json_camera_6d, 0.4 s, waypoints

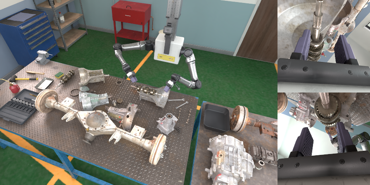R -44 -129 1951, 53 85 -4, 34 -16 92, 50. L 287 -23 1872, -60 80 -2, -23 -20 -95, 51. Base. Camera 1473, 1 -71 -70
{"right": {"position": [-0.044, -0.129, 1.951], "rotation": [-0.778, 0.501, 0.378, 0.343, -0.164, 0.925], "gripper": 0.050}, "left": {"position": [0.287, -0.023, 1.872], "rotation": [0.766, 0.567, -0.303, -0.229, -0.199, -0.953], "gripper": 0.051}, "base": [0.000, 0.000, 0.000]}

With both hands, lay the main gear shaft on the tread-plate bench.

{"right": {"position": [-0.057, -0.073, 1.978], "rotation": [-0.773, 0.518, 0.366, 0.326, -0.171, 0.930], "gripper": 0.050}, "left": {"position": [0.268, 0.027, 1.884], "rotation": [0.770, 0.565, -0.298, -0.228, -0.193, -0.954], "gripper": 0.051}, "base": [0.000, 0.000, 0.000]}
